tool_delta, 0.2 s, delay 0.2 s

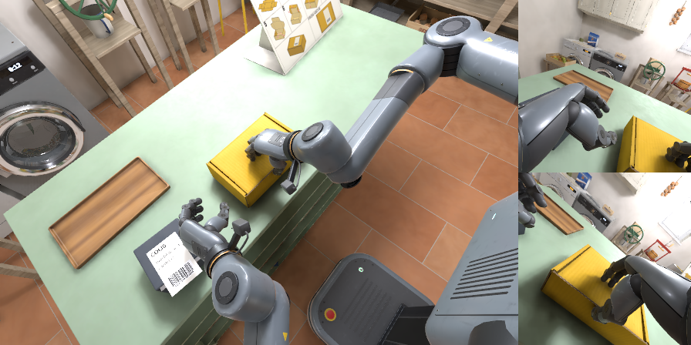R -28 561 338, -11 99 11, -76 -15 63, 51, tips 17 15 124, 27 83 124, 6 82 124, -15 77 121. L -148 517 206, 7 58 81, 100 -1 -8, 38, tips 17 -19 124, 26 -74 125, 6 -74 125, -15 -75 120. Base. Camera 646, -7 87 48, 100 8 0

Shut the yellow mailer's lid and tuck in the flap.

R498504484504499499497t500502500i500497501m500498501r500499500 L489501486505493512490t500495500i500504500m500505500r500504500 B500500500
